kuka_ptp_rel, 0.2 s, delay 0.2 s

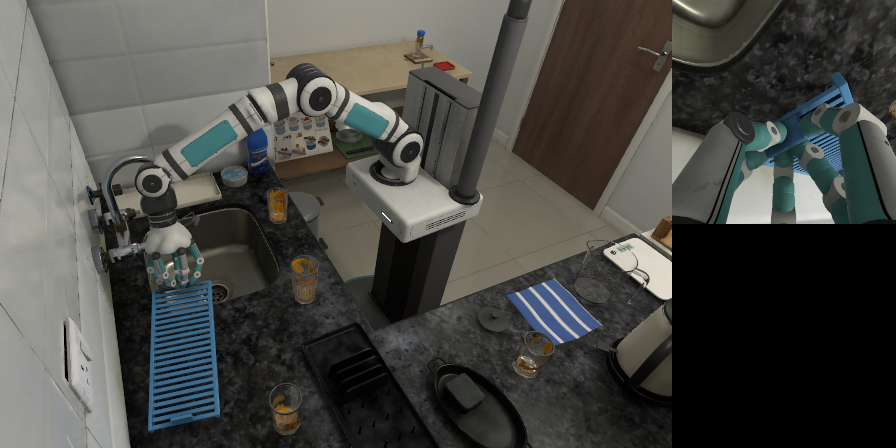R joints -1 47 68 24 64 -85, 743 100 984, 4 37 -93, 26 89 37, 1, tips 0 -10 144, 26 0 144, 5 5 147, -5 6 147, -23 -2 144. Torso joints 675. Base. Camera 797 886 1804, -39 -64 -66, -87 49 5

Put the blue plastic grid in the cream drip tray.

PTP_REL {A1 3.96, A2 -5.09, A3 8.62, A4 -0.65, A5 -3.97, A6 1.78}
GRIP(34.1)
SET_index({index_x 0.0, index_y -1.4, index_z 0.1})
SET_middle({middle_x 0.0, middle_y 0.9, middle_z 0.0})
